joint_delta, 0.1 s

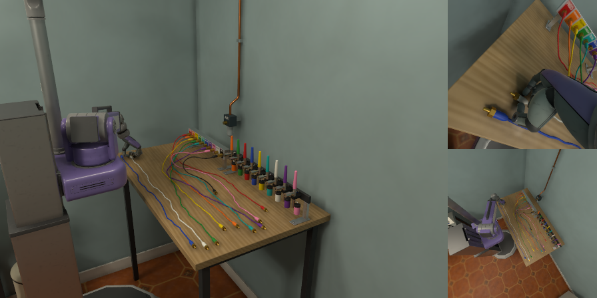R joints -64 77 6 -23 -75 78, 314 418 0, -26 -2 -97, 95 -17 -25, 5, tips 17 30 104, 18 64 104, 7 36 86, -9 32 78, -18 32 70. Torso joints 694. Base. Camera -190 -1332 742, 49 79 -36, 85 -53 0

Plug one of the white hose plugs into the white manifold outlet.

R499497502502501500495t500505500i500497501m499499500r500500499l500500500 B500500500
